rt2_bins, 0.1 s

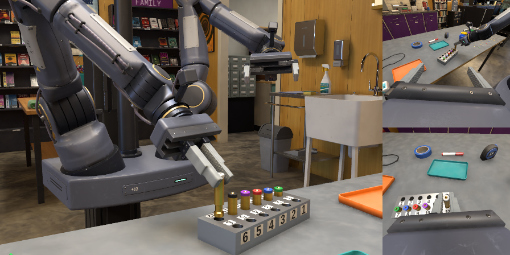R 573 -124 926, 79 12 -60, 14 -99 0, 15. L 341 230 1072, 65 -66 -37, -73 -69 -5, 110. Camera 1023 -489 1094, -81 56 -15, 57 82 -1

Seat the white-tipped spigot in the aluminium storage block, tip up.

0 129 128 124 128 128 128 255 128 128 128 128 128 128 0
